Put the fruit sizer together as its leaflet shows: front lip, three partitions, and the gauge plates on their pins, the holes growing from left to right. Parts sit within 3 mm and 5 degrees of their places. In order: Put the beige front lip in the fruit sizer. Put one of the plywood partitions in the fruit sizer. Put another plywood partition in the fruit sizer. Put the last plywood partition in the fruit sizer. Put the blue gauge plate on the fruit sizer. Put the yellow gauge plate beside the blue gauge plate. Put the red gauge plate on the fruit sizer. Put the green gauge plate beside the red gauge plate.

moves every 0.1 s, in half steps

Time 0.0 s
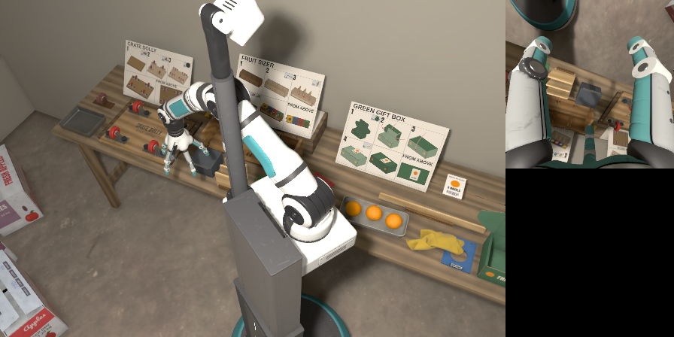C551 R411825534500600500449500586158t500410647i585472647m553573647r447573647l415472647e470700477

R503498498t500497499i498501500m499499500r501499500l502501500
Rt500483490i495502501m497495501r503495501l505502501
Rt500478486i484505505m490486505r510486505l516505505
Rt500479485i484505505m490486505r510486505l516505505
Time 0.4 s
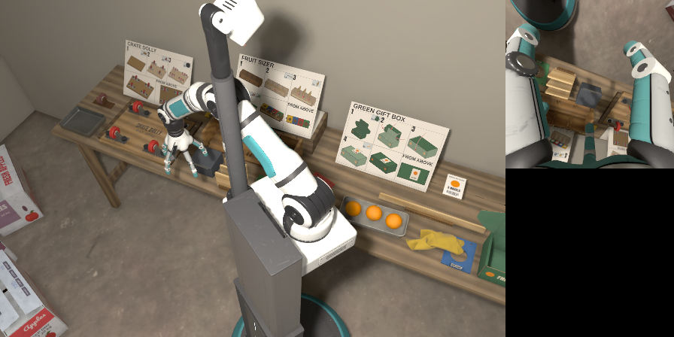C551 R411825534500600500449500586158t500393636i577475649m547565649r453565649l423475649e470700477

Rt500485488i484505504m490486504r510486504l516505504
Ri483505503m490486503r510486503l517505503
Ri483505502m490486502r510486502l517505502
Ri483506501m490486501r510486501l517506501
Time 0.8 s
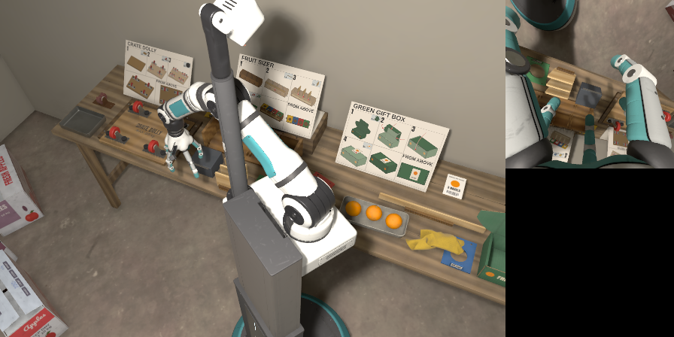C551 R411825534500600500449500586147t500382627i560480653m537551653r463551653l440480653e470700477

Ri483506500m491487500r509487500l517506500
Ri484506499m493490499r507490499l516506499
Ri484505498m495493499r505493499l516505498
Ri484505497m496495498r504495498l516505497
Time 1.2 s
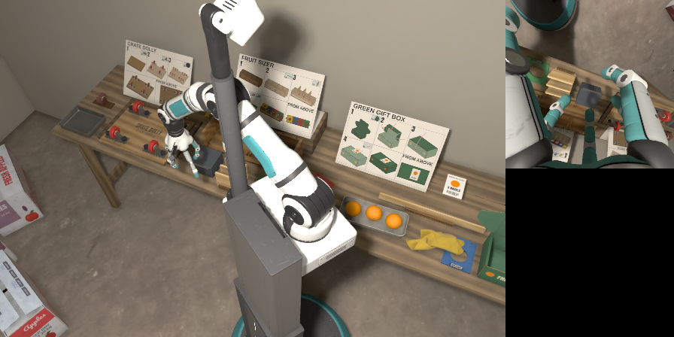C551 R411825534500600500449500586124t500382627i538488652m527537652r473537652l462488652e470700477

Ri484505496m497496498r503496498l516505496
Ri486505496m497496498r503496498l514505496
Ri490503496m497496498r503496498l510503496
R504498500m497496498r503496498
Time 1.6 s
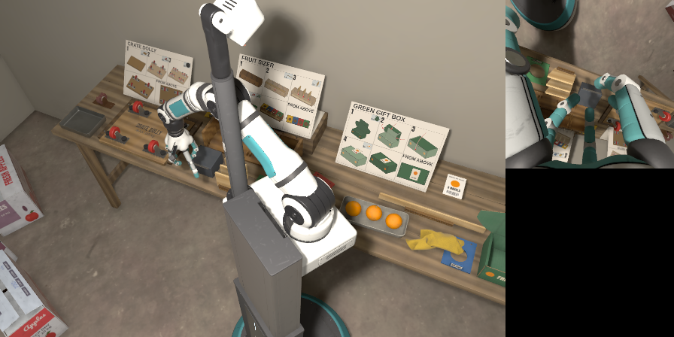C551 R411825534500600500449500586116t500382627i523493647m524532650r476532650l477493647e470700477

Rm497496498r503496498
R503498498m497497498r503497498
Rm498498498r502498498
hold
hold
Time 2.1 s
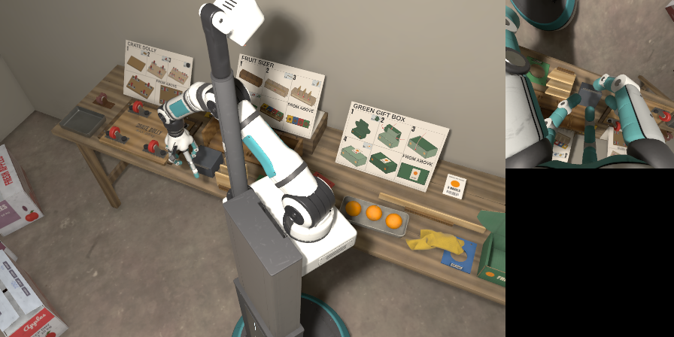C551 R411825534500600500449500586110t500382627i522493647m520528647r480528647l478493647e470700477

hold
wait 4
R521498520498508501500
R544498539497518502500
R571500551497526502500
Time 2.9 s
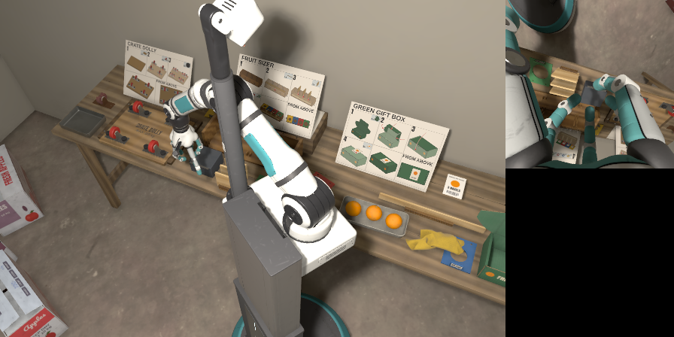C551 R417825539499600498457501590109t500382627i522493647m520528647r480528647l478493647e473701480

R591500550495532503500
R603496543495532503500
R609496530497530502500
R610496515497528502500
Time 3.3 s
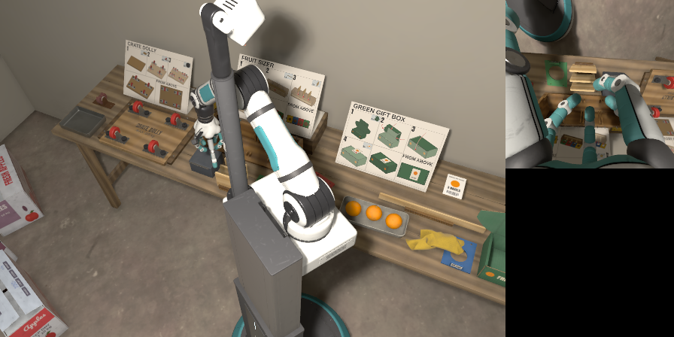C551 R439825548497600495479504598109t500382627i522493647m520528647r480528647l478493647e483697485

R605496507497524502500
R584496500497518502500
R559496497498512501500
R529496498
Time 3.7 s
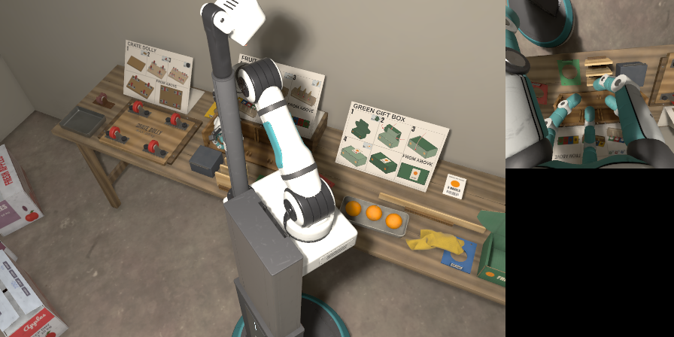C551 R455824548494600494491505599109t500382627i522493647m520528647r480528647l478493647e492692485

R510498497499502498500
hold
hold
hold
hold
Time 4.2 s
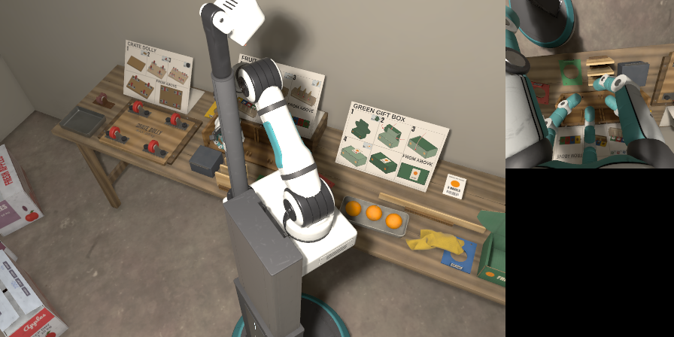C551 R455824548495600494492506599109t500382627i522493647m520528647r480528647l478493647e493692485

B501501503
B503504513
B507509526
B511515539
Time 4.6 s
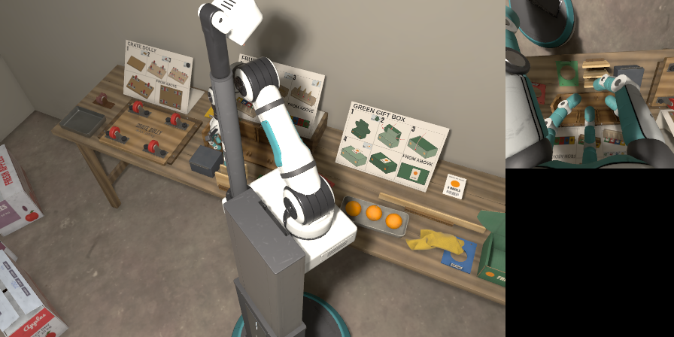C551 R449824548495600493486506599109t500382627i522493647m520528647r480528647l478493647e490692487

B513519551
B515522560
B517525567
B518527572
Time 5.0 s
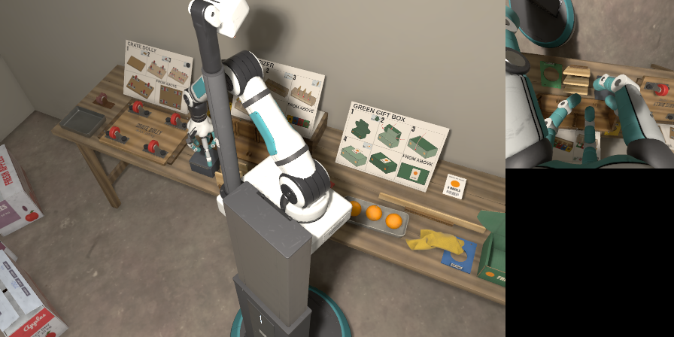C551 R426824547496600493468506595109t500382627i522493647m520528647r480528647l478493647e479692494

B518528575
B518527574
B518525570
B516523563
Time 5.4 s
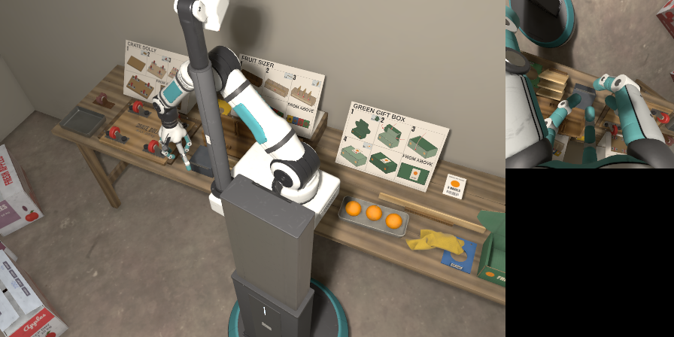C551 R401825540498600492448506585109t500382627i522493647m520528647r480528647l478493647e464692500

B514520554
B511516543
B508511531
R503498498 B504506518
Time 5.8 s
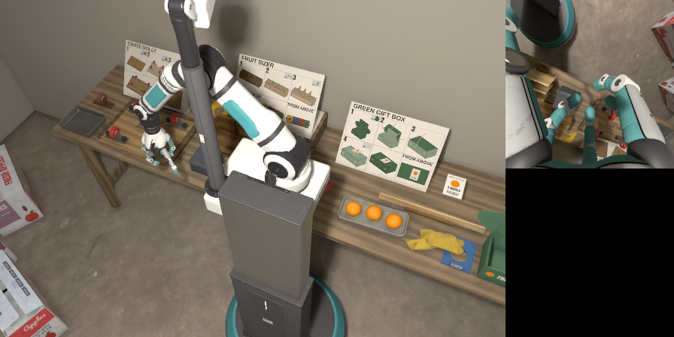C551 R388825534499600492439506579109t500382627i522493647m520528647r480528647l478493647e455692502

hold
hold
hold
hold
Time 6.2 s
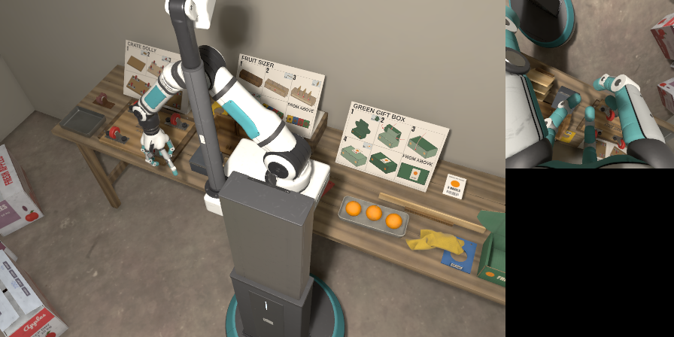C551 R388824533499600492438506578109t500382627i522493647m520528647r480528647l478493647e454692502

hold
R526498512500504500500
R554496523498510501500
R580494531497514502500
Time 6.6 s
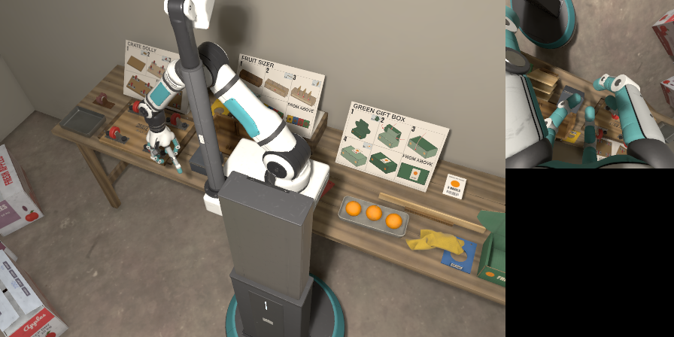C551 R395824537498600491442506581109t500382627i522493647m520528647r480528647l478493647e457690503

R596494535498516501500
R603494535497516499500
R606494532497516499500
R607494526497514499500
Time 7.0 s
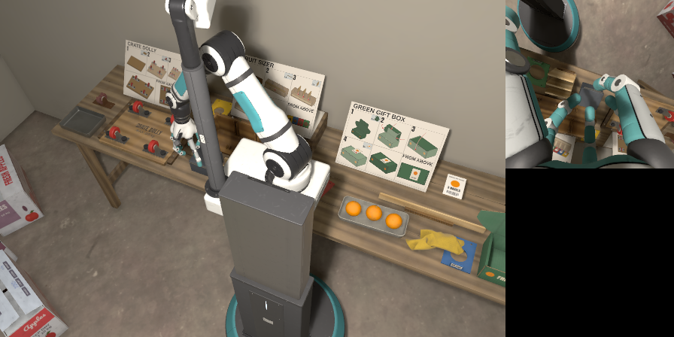C551 R417823544497599489452508588109t500382627i522493647m520528647r480528647l478493647e468684506

R610494522498512501500
R610494520498512501500
R610494515499512498500
R609494511499510498500
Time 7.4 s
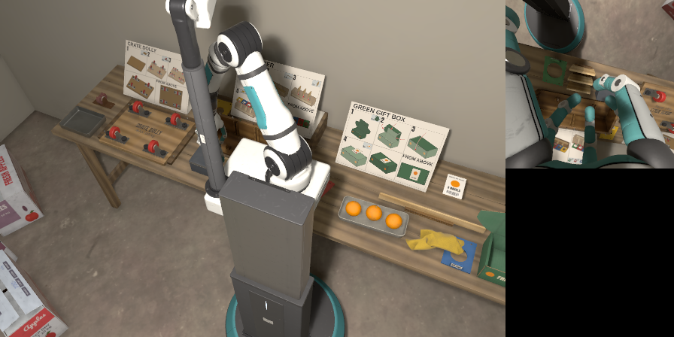C551 R438822548495599488459509591109t500382627i522493647m520528647r480528647l478493647e480679508

R609494511499508498500
R610494508499508498500
R611496505499508498500
R610496501500506500500
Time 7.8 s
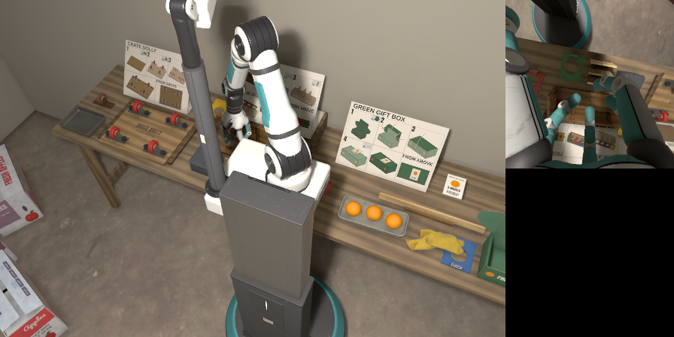C551 R465821551494599487466510593109t500382627i522493647m520528647r480528647l478493647e491675507

R611494498500506500500
R611494498499506498500
R611496498499504498500
R610496496499504498500
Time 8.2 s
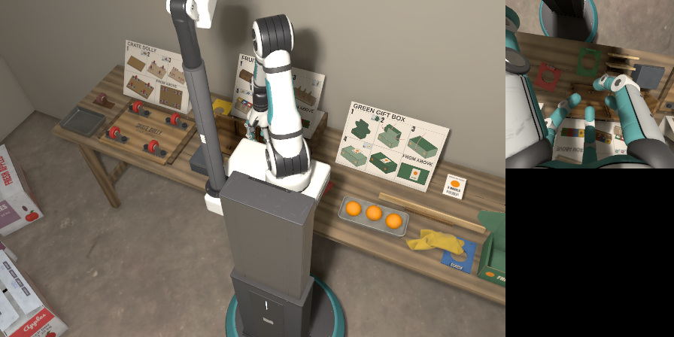C551 R489821551492599487469510595109t500382627i522493647m520528647r480528647l478493647e502672506

R610496492
R611496491501502497500
R610496489499504498500
R610496489
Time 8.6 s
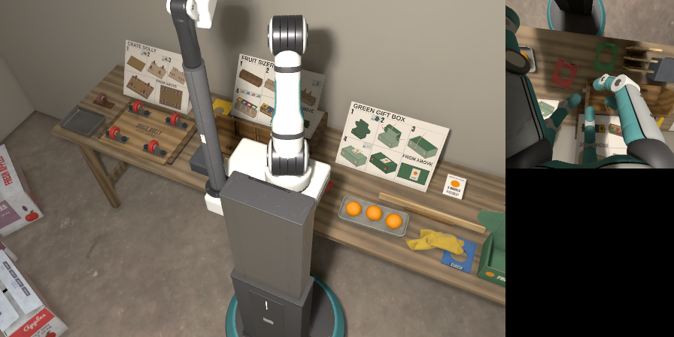C551 R512820549491599487472510595109t500382627i522493647m520528647r480528647l478493647e512671504

R610496489501502497500
R611498486501502497500
R610498485
R611498482
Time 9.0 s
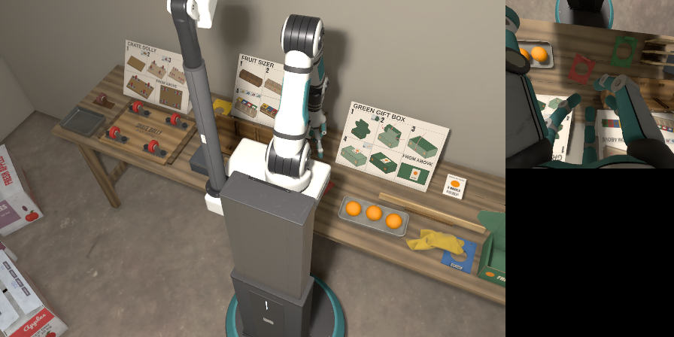C551 R536820546491599487473510596109t500382627i522493647m520528647r480528647l478493647e521672503

R611496482
R610498480499502498500
R610498480
R610498477
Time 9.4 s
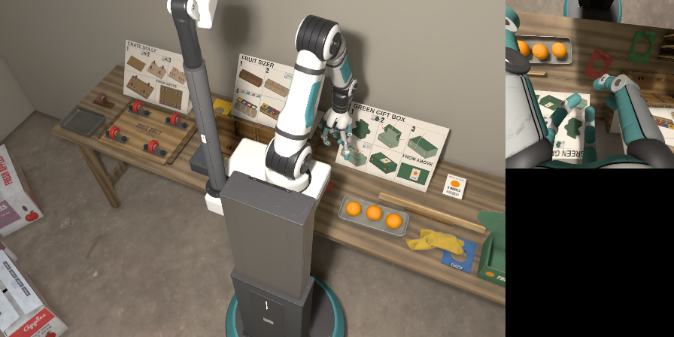C551 R560819542491599487474510596109t500382627i522493647m520528647r480528647l478493647e531674503

R610498477
R609500476
R608500474
R608500474501498497500
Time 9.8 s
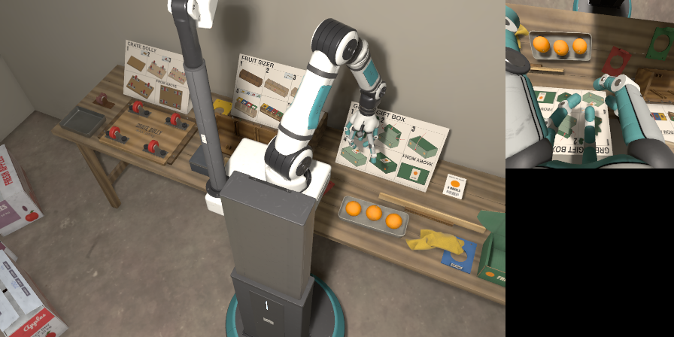C551 R583820537491599487474510596109t500382627i522493647m520528647r480528647l478493647e542677502

R608500474
R607502472499498498500
R606502471499498498500
R605502469501496497500
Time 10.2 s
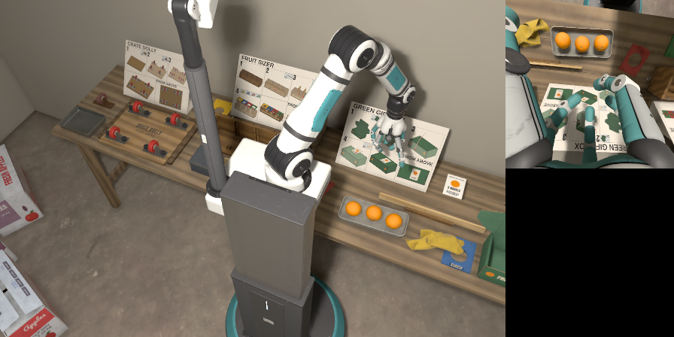C551 R607820532492599487473510596109t500382627i522493647m520528647r480528647l478493647e553682501

R604502467
R603502465499498498500
R603502465499498498500
R603504465501496497500
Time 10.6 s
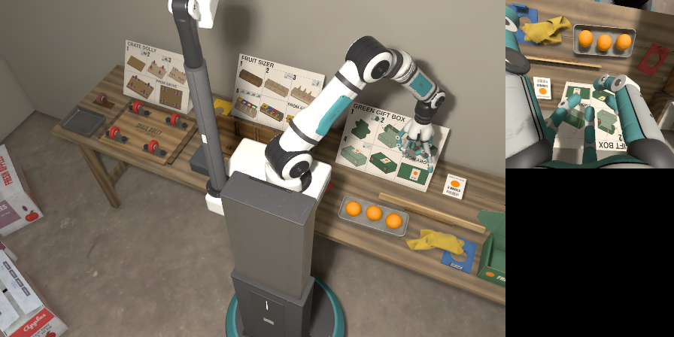C551 R630821525492599487470510595109t500382627i522493647m520528647r480528647l478493647e565690499

R602506464
R597506462501498497500
R590504464499496498500
R571502471
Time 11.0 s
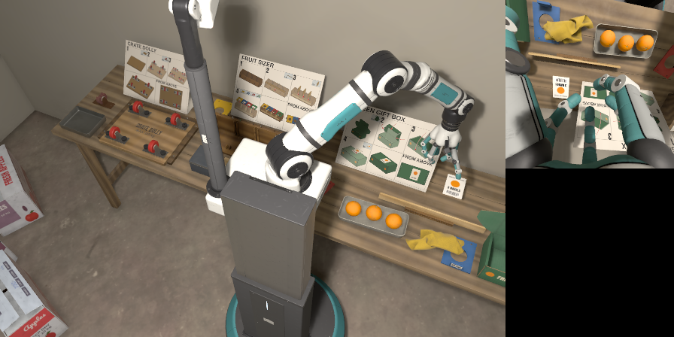C551 R649822518493599487468510594109t500382627i522493647m520528647r480528647l478493647e576700496

R549502480501498497500
R524500490
hold
hold
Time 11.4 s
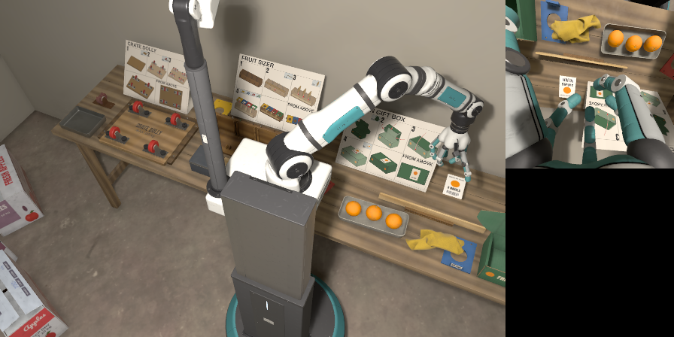C551 R656823515494599487468510594109t500382627i522493647m520528647r480528647l478493647e580705495

hold
hold
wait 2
R496498498
R492498498
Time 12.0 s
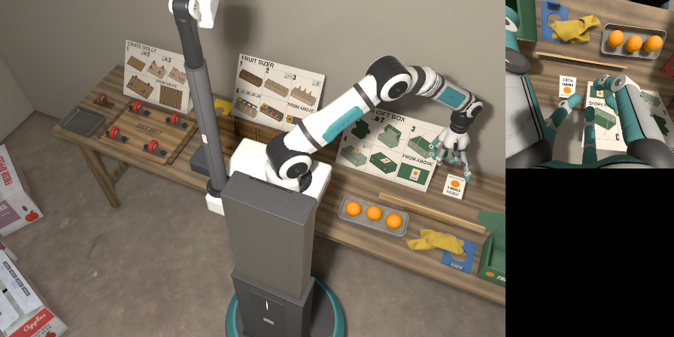C551 R656823515494599487468510594109t500382627i522493647m520528647r480528647l478493647e579704495

hold
R495496499
R496498498
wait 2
R494514506500494500500
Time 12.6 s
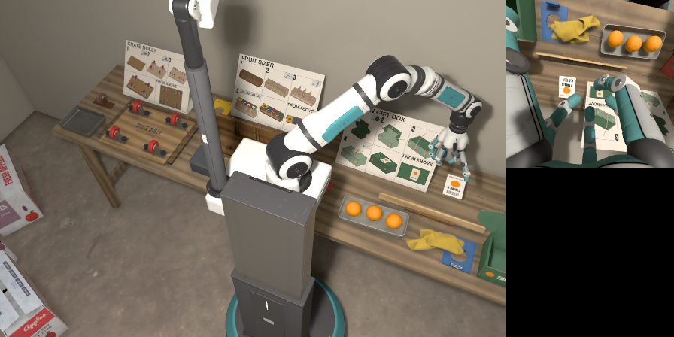C551 R655823515494599487468510594109t500382627i522493647m520528647r480528647l478493647e579704495

R492536514502486499500
R487562522503476498500
R482582525506468499500
R477594523508466498500
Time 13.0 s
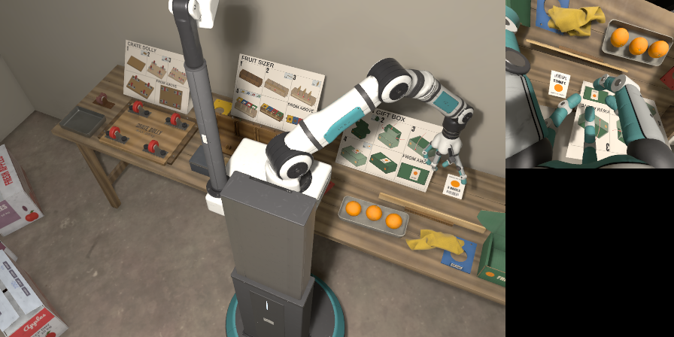C551 R653836520496599489452508588109t500382627i522493647m520528647r480528647l478493647e582709498

R475596517508466498500
R475598508506466499500
R474598504506466499500
R477598497508464498500
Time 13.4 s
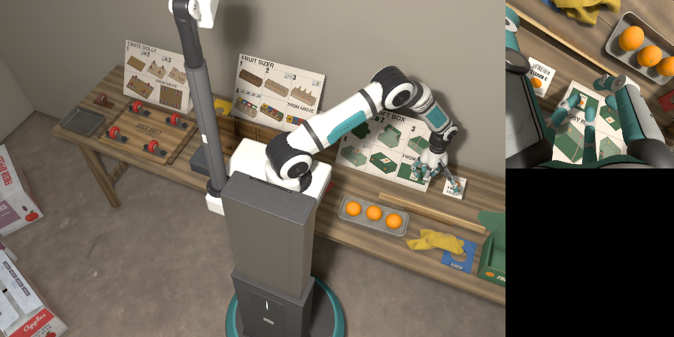C551 R649855522499600492434505575109t500382627i522493647m520528647r480528647l478493647e586719501

R482598490508464498500
R490594480507466500500
R497588472507468500500
R500570469504474500500
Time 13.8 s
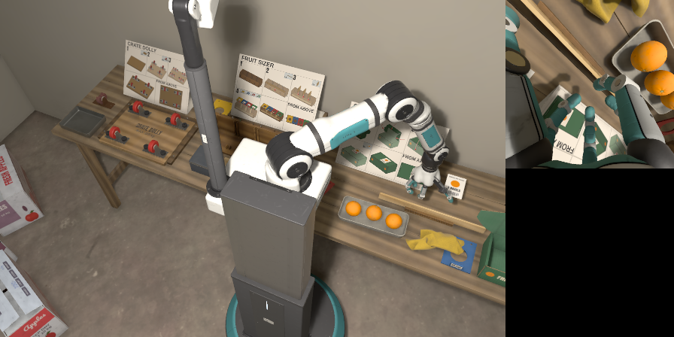C551 R646877520500600498416501555109t500382627i522493647m520528647r480528647l478493647e591733500

R503546475504482500500
R504522484
R500506493502498499500
R499498498
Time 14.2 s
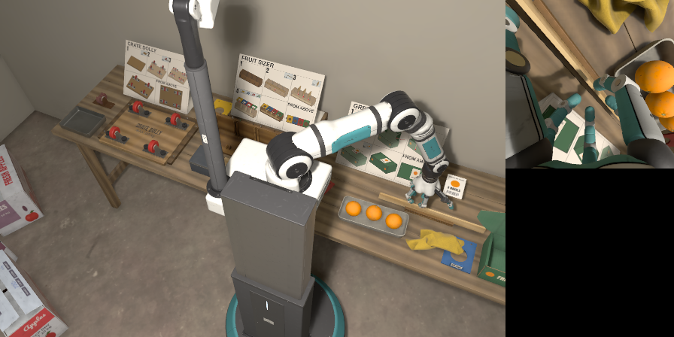C551 R647886515500600500411499545109t500382627i522493647m520528647r480528647l478493647e593739497

hold
hold
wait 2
R497496499e498500501
Re497502502
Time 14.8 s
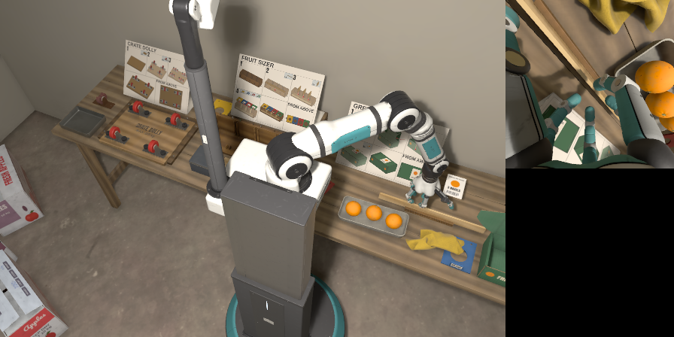C551 R647886515500600500411500545109t500382627i522493647m520528647r480528647l478493647e593739497

Re496502500
Re496502500
R497496499e495504499
Re493504500
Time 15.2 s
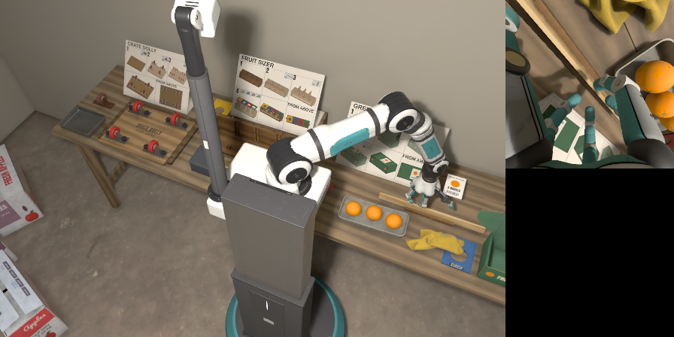C551 R647886515500600500411500545109t500382627i522493647m520528647r480528647l478493647e592739497

Re493506500
Re492506498
Re490508499
Re489508497
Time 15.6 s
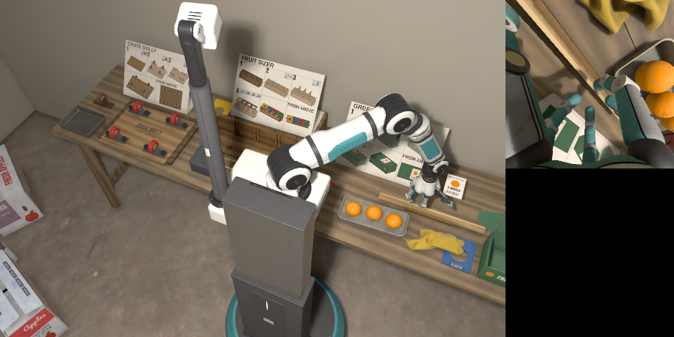C551 R647886515500600500411500545109t500382627i522493647m520528647r480528647l478493647e590741496

Re489510497
Re489510497
Re489510497
Re489512497
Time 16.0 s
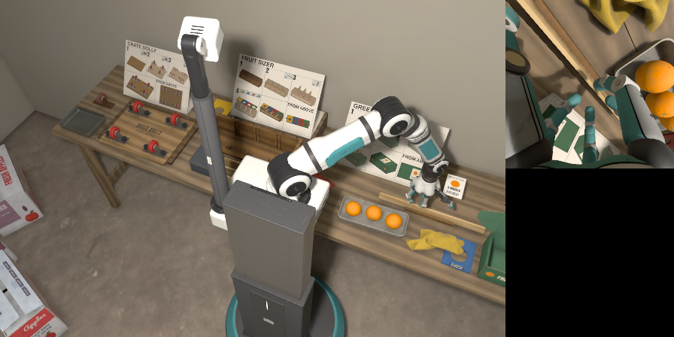C551 R647886515500600500411500545109t500382627i522493647m520528647r480528647l478493647e588742496

Re487512498
Re487512498
Re487514498
Re487514498
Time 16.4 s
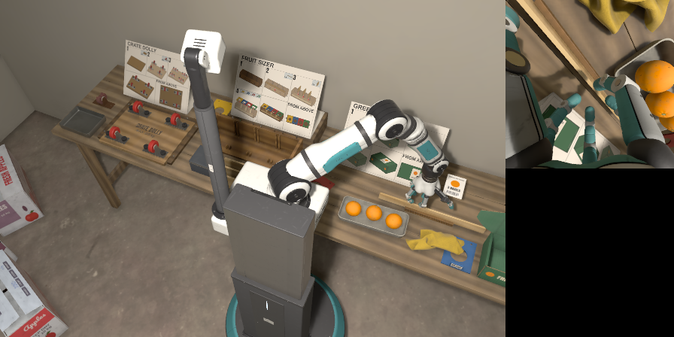C551 R647886515500600500411500545109t500382627i522493647m520528647r480528647l478493647e585745495

Re489512497
R499498498e493510500
R497500499e496508500
R497500499e497506499
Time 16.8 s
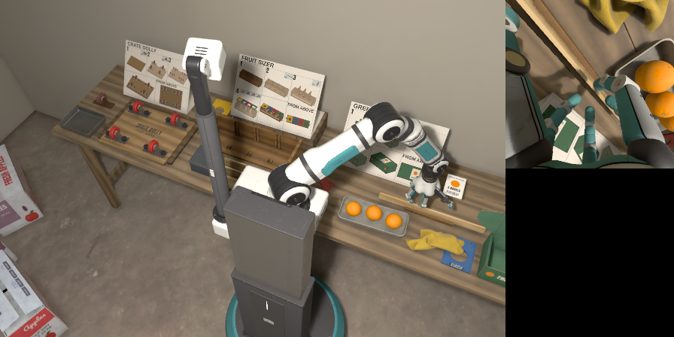C551 R647886515500600500411500545109t500382627i522493647m520528647r480528647l478493647e583747494

hold
hold
hold
hold
R504516500493500497500
